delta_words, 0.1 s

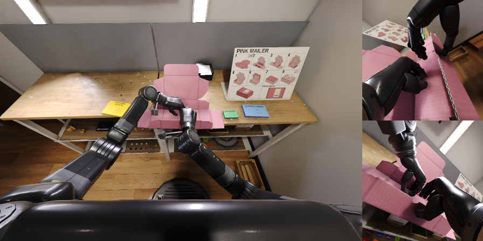R 18 523 375, 2 86 51, 3 -51 86, 38, tips 14 11 124, 21 63 124, 4 65 124, -13 64 122, -28 66 110. L -16 567 434, 19 98 4, -97 19 -17, 10, tips 12 -35 124, 21 -60 126, 4 -60 125, -13 -61 121, -27 -63 109. Base. Head 0 54. Camera 587, 0 83 56, 100 0 0

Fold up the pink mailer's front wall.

R right 2 down 17 away 11 tipaway 0 close 34t503527495i500490498m500493498r500500500l500500500 L left 1 down 13 near 2 tipnear 1 open 12t501512503i501499500m500500500r500500500l500500500 B500500500
